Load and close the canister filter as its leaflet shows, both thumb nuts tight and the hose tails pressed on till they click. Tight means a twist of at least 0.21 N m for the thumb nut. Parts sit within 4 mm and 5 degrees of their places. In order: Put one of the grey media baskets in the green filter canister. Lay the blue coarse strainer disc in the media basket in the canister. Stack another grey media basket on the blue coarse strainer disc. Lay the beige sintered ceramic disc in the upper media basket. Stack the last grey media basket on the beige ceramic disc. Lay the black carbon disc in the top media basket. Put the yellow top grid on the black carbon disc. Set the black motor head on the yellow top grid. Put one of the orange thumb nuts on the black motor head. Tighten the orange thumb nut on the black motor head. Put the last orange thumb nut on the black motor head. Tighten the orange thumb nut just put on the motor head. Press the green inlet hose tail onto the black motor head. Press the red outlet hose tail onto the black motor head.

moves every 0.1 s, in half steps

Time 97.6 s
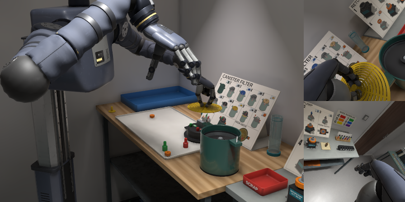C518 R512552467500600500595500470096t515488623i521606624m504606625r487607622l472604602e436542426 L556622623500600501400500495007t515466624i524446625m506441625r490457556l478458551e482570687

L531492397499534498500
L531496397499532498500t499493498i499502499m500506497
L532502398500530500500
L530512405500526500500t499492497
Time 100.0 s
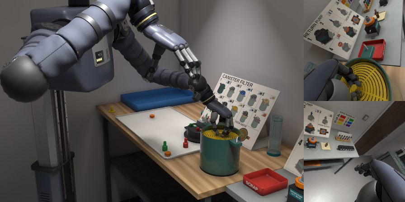C518 R512552467500600500595500470096t515488623i521606624m504606625r487607622l472604602e436542426 L567641587500600500405500532008t514466624i523446625m507441625r490457556l478458551e496595660

hold
hold
Lt500496499i500501500m500504498
Lt500499500i500501500m500501500
Lt500501500i500499500m500499500
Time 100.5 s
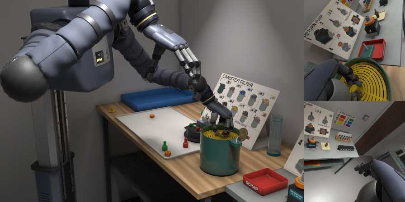C518 R512552467500600500595500470096t515488623i521606624m504606625r487607622l472604602e436542426 L567641587500600500405500532009t514467624i524446625m507440625r490457556l478458551e496595660

Lt500502500i500497500m500497500
Lt500503500i500496500m500496500
Lt500505500i500492500m500495500r500501501l500500501
Lt500507500i500488500m500493500r500502503l501502503
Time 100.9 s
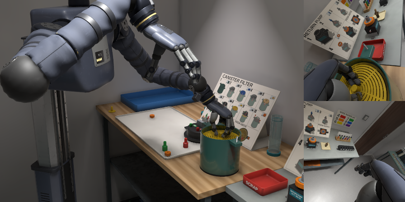C518 R512552467500600500595500470096t515488623i521606624m504606625r487607622l472604602e436542426 L567641587500600500405500532019t514472624i524440625m507435625r490458557l478458552e496595660

Lt501505500i500490500r500503504l501503504
Li500494500r500501506l501502505
Li500497500r500501505l500501504
Lr500501503l500500503
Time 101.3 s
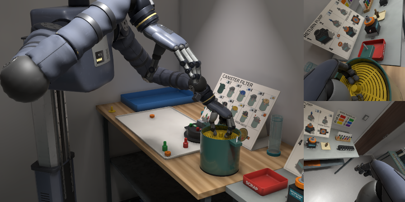C518 R512552467500600500595500470096t515488623i521606624m504606625r487607622l472604602e436542426 L567641587500600500405500532029t515475624i524431625m507431625r490460563l479461557e496595660

Lr500500502
L500494500r500500502l500500502
L500480500
L498462501500498500500
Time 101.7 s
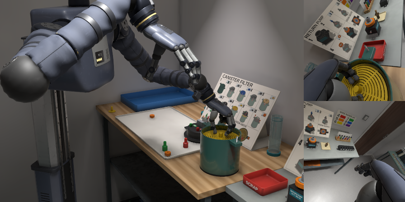C518 R512552467500600500595500470096t515488623i521606624m504606625r487607622l472604602e436542426 L567638587500600500405500532030t515476624i524431625m507431625r490460565l478461559e496595661

L498442507500494500500r500500501
L498430517500490500500
L497430538500486500500
L493444559500482500500
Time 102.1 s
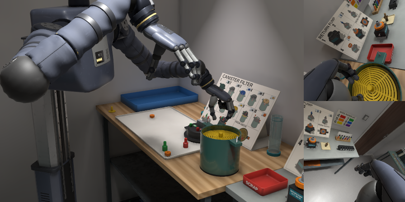C518 R512552466500600500595500470096t515488623i521606624m504606625r487607622l472604602e436542426 L566624593500600500403500524030t515476624i524431625m507431625r490460566l478461560e498591664

L490466581500478500500
L490488597500474500500e465452566
L489506603500472500500
L491516601500472500500
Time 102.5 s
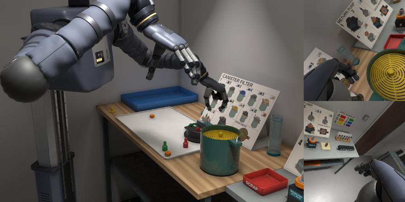C518 R512552467500600500595500470096t515488623i521606624m504606625r487607622l472604602e436542426 L564623614501600500400501504030t515476624i524431625m507431625r490460566l478461560e490581677

L491526599501470502500
L490532597501470502500
L489538595500470500500
L490542594500470500500
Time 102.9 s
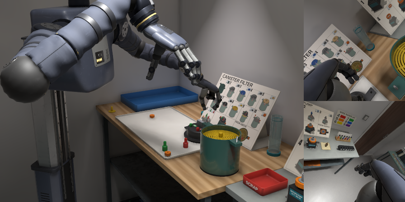C518 R512552467500600500595500470096t515488623i521606624m504606625r487607622l472604602e436542426 L561630635500600499402500482030t515476624i524431625m507431625r490460566l478461560e480572687

L490546594502472499500
L491548591502472499500
L491550589501474502500
L490552581501478502500
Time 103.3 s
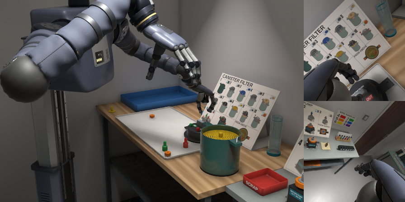C518 R512552467500600500595500470096t515488623i521606624m504606625r487607622l472604602e436542426 L559641655500600500407500463030t515476624i524431625m507431625r490460566l478461560e473569690

L493550569500482500500
L495544552502486499500e485512497
L496534531502492499500
L498522514500496500500
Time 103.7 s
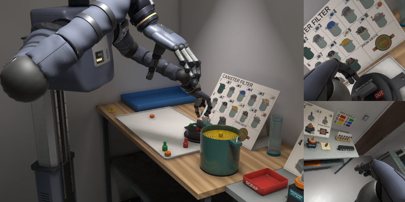C518 R512552467500600500595500470096t515488623i521606624m504606625r487607622l472604602e436542426 L558649665500600500411500455030t515476624i524431625m507431625r490460566l478461560e469571689

hold
hold
hold
hold
L500514500
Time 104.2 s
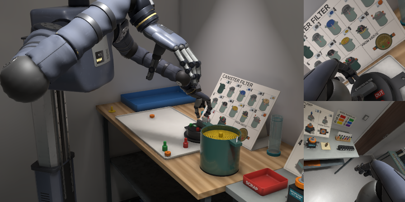C518 R512552467500600500595500470096t515488623i521606624m504606625r487607622l472604602e436542426 L558650665500600500411500454030t515476624i524431625m507431625r490460566l478461560e469572689

L498530501
L498540501
L500542500503498500500t500496500i500503500m500504500
L500536500i500504500m500505500
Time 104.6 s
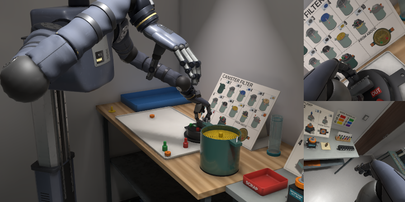C518 R512552467500600500595500470096t515488623i521606624m504606625r487607622l472604602e436542426 L558658665500600500411500454028t515475624i524431625m507432625r490460566l478461560e468578686

L500524500500500500500t500496500m500505500
L500512500t500496500i500504500m500505500
Lt500496500i500504500m500505500
Lt500496500i500504500m500505500
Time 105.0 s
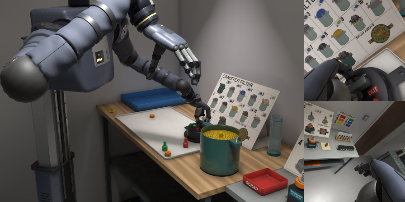C518 R512552467500600500595500470096t515488623i521606624m504606625r487607622l472604602e436542426 L558661665500600500411500454017t515469624i524437625m507439625r490460566l478461560e468581684

Lt500496500i500504500m500505500
Lt500501500i500504500m499500500
Li500504500
Lt500495499i500501500m500504499
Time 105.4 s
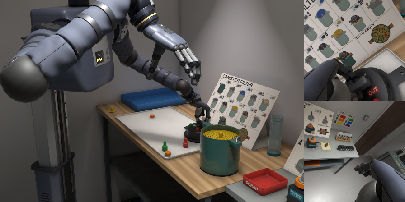C518 R512552467500600500595500470096t515488623i521606624m504606625r487607622l472604602e436542426 L558661665500600500411500454015t515470625i524440625m506439626r490460566l478461560e468581684

Lt501487496i499504498m500508497r500499498l501499498
Lt502479494i498508497m500511496r500500497
Lt502478492i498509496m499511494r500500497l501499497
Lr500500497
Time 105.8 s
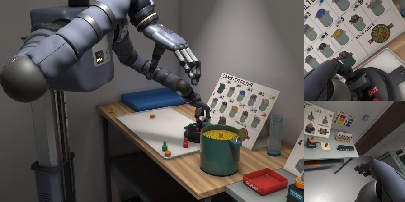C518 R512552467500600500595500470096t515488623i521606624m504606625r487607622l472604602e436542426 L558661665500600500411500454011t515467624i523441625m507441626r490460563l479460557e468581684

Li499509497m499512495r500500497l500500498
L500496500r500500497l500500498
L500484500r500500497l500500498
L500466500
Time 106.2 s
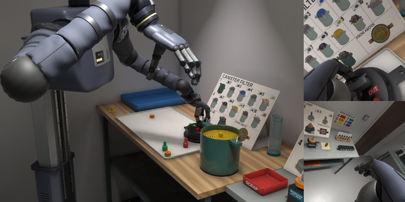C518 R512552467500600500595500470096t515488623i521606624m504606625r487607622l472604602e436542426 L557661665499600501411500454011t516467624i524441625m507441626r490460560l479460554e468580685

L503438498m499512494r500499497l500499498
L501412494e509438531
L502398486e516430530
L503394478500502500500r499499499l500499498e514436524
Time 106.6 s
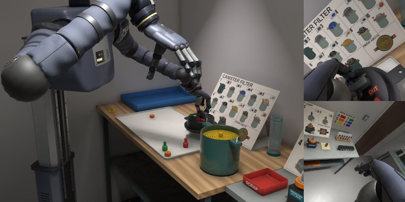C518 R512552467500600500595500470096t515488623i521606624m504606625r487607622l472604602e436542426 L558645664500600501411500454011t516467624i524441625m507442626r490459557l479459553e469569690

L502396468e514448517
L505400458500502500500e520458512
L506408447500504500500t501479492r500499499e531464506
L509416437e547462501
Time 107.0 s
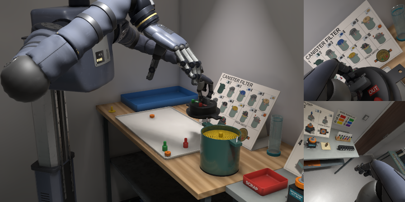C518 R512552467500600500595500470096t515488623i521606624m504606625r487607622l472604602e436542426 L559624655500600501410501455011t516467624i524441625m507442626r490458556l478458551e473560693

L509432434498502501500
L509450437e551484490
L507460438e541526481
L508464430500502500500
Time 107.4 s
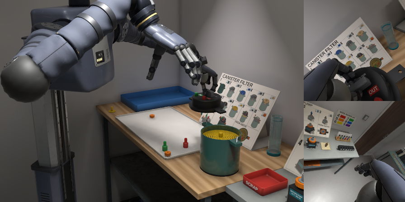C518 R512552467500600500595500470096t515488623i521606624m504606625r487607622l472604602e436542426 L561613641500600500410500456011t516467624i524441625m507442626r490458556l478458551e484558691

L511466423
L512470412499502498500
L513476403499502498500
L514486395500504500500
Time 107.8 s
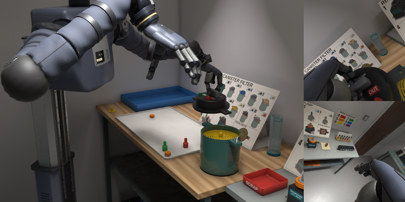C518 R512552467500600500595500470096t515488623i521606624m504606625r487607622l472604602e436542426 L564608623500600500409500457011t516467624i524441625m507442626r490458556l478458551e495576678

L514494395
L514502398
L512510402499502498500
L509516411
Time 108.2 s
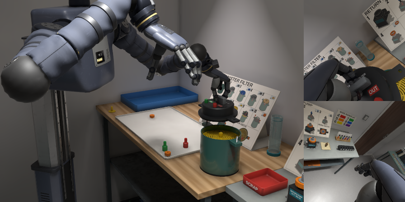C518 R512552467500600500595500470096t515488623i521606624m504606625r487607622l472604602e436542426 L567610601500600501409500459011t516467624i524441625m507442626r490458556l478458551e508588658

L506520427497502500500
L504518451
L502516473
L500508490
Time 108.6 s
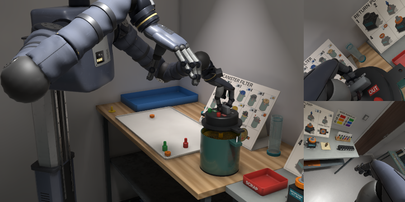C518 R512552466500600500595500470096t515488623i521606624m504606625r487607622l472604602e436542426 L569615589500600500408500460011t516467624i524441625m507442626r490458556l478458551e511592648

L497500500500500500500
L498494501
hold
hold
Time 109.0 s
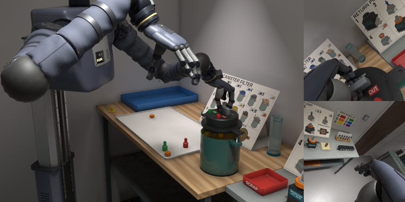C518 R512552467500600500595500470096t515488623i521606624m504606625r487607622l472604602e436542426 L569616589500600500408500460011t516467624i524441625m507442626r490458556l478458551e511593647

hold
Lt500479492i499508497r500499500
hold
L497494500
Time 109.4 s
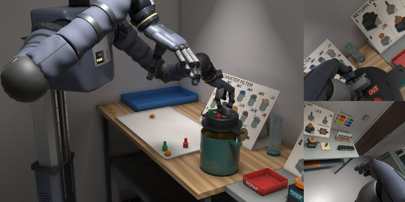C518 R512552467500600500595500470096t515488623i521606624m504606625r487607622l472604602e436542426 L569616589500600500408500460011t516467624i524441625m507442626r490457556l478458551e511593647

hold
L497494500
hold
hold
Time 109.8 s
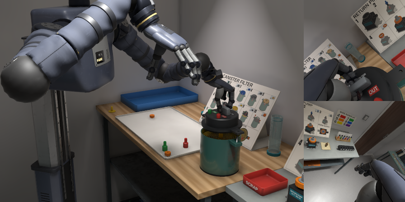C518 R512552467500600500595500470096t515488623i521606624m504606625r487607622l472604602e436542426 L569616589500600500408500460011t516467624i524441625m507442626r490457556l478458551e511593647

L498500501500502503500
L498504501501506504500
L500506500500506503500e501494507
L499506498e501496507
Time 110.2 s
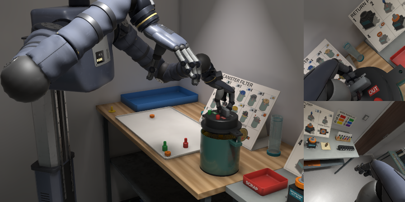C518 R512552467500600500595500470096t515488623i521606624m504606625r487607622l472604602e436542426 L569617589498600500407498463011t516467624i524441625m507442626r490457556l478458551e510592648

L497506500
L497506500501500502500
L498504501
L500506500
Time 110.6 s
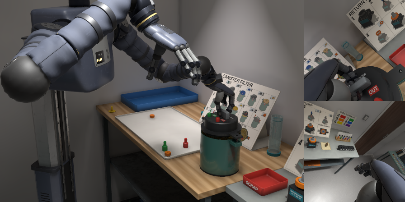C518 R512552467500600500595500470096t515488623i521606624m504606625r487607622l472604602e436542426 L569620589498600500407498463011t516467624i524441625m507442626r490457556l478458551e510592649

L500506500
L497506500
L497506500
L497506500
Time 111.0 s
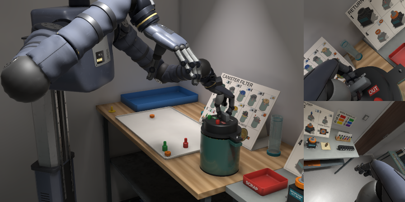C518 R512552467500600500595500470096t515488623i521606624m504606625r487607622l472604602e436542426 L569622589498600500407498463011t516467624i524441625m507442626r490457556l478458551e509593649

L497504500i499507497m499513493
L497502500
L500498500
hold
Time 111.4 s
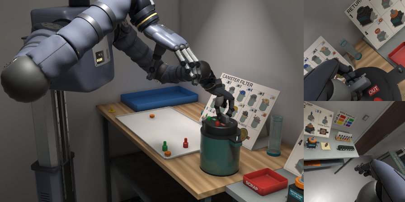C518 R512552467500600500595500470096t515488623i521606624m504606625r487607622l472604602e436542426 L569624589498600500407498463011t516467624i524441625m507442626r490457556l478458551e509594649

hold
L497498500t500481493i498506498m498511494
Lt500491498i499503500m499505498
Lt500501500i501500500m501500500
L498498501t500502500i501499500m501499500
Lt500503499i500497499m500498499
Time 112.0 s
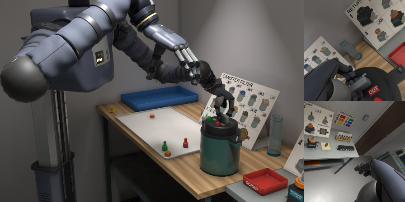C518 R512552467500600500595500470096t515488623i521606624m504606625r487607622l472604602e436542426 L569624589498600500407498463014t516469625i525439625m508440626r490457556l478458551e509594649

Lt500503500i500496500m500497500
Lt500508500i500490500m500489500r500501502l500501501
Lt500509500i500490501m499488500r500500504l501502505
Li499493500r500501504l500501504
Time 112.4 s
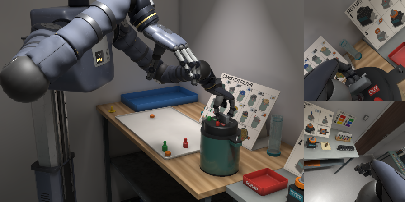C518 R512552467500600500595500470096t515488623i521606624m504606625r487607622l472604602e436542426 L569624589498600500407498463031t516476624i525430625m507430626r490458558l478459553e509594649

Li499497500r500503504l501502504
Lr500502504l501502503
Lr500501505l501501503
Lt499500500
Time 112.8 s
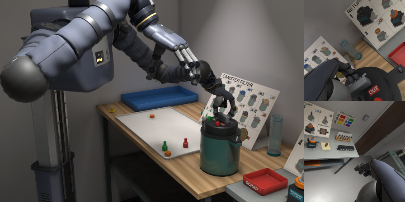C518 R512552467500600500595500470096t515488623i521606624m504606625r487607622l472604602e436542426 L569624589498600500407498463037t516479624i524427625m506427626r490460564l479462558e509594649

Ll500500501
L500498500l500500501
L500488500
L500472500
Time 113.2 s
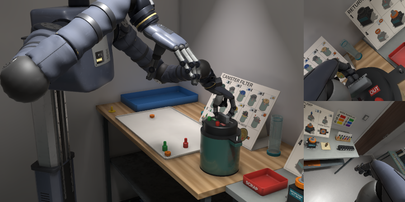C518 R512552467500600500595500470096t515488623i521606624m504606625r487607622l472604602e436542425 L569622589498600500407498463037t515479624i524427625m506427626r490460566l479461559e509593649

L494462502
L483460508498496501500
L464480518498490501500
L444504526497484502500
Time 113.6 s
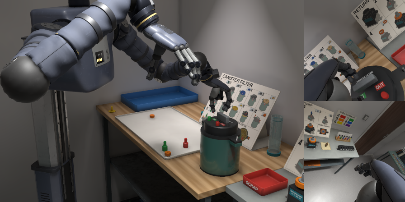C518 R512552466500600500595500470096t515488623i521606624m504606625r487607622l472604602e436542425 L563616591497600499409497458037t515479624i524427625m506427626r490460566l479461559e509593650

L428528534497478502500e458514531
L421544539497472505500e448518534
L415562541496468508500e437524530
L421568539495466507500e431526526
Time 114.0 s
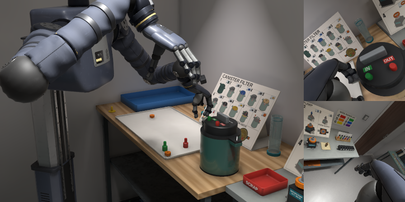C518 R512552467500600500595500470096t515488623i521606624m504606625r487607622l472604602e436542425 L546626599496600495420493440038t515479624i524427625m506427626r490460566l479461559e497597657

L426564538495464507500e433520525
L426566535495464507500
L428568534497464505500
L429570533497466505500
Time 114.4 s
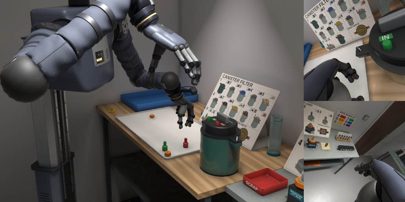C518 R512552467500600500595500470096t515488623i521606624m504606625r487607622l472604602e436542425 L530641606494599489440488421038t515479624i524427625m506427626r490460566l479461559e482601662

L434574532497468505500
L437576530495470504500e434504516
L446574525495474504500e446500512
L459568519497480502500
